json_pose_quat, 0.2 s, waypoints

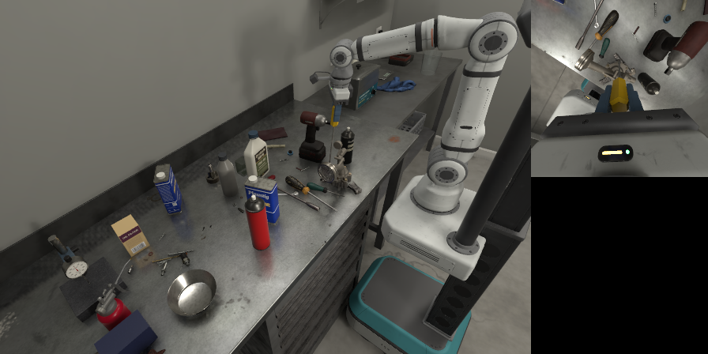R 437 102 317, 7 -1 -100, 69 -73 6, 25. Base. Camera -59 950 853, 56 -53 -64, -74 -67 -10
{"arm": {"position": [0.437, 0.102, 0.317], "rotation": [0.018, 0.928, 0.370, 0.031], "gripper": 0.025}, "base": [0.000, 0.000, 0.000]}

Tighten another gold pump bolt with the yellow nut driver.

{"arm": {"position": [0.437, 0.102, 0.319], "rotation": [0.025, 0.762, 0.646, 0.021], "gripper": 0.015}}
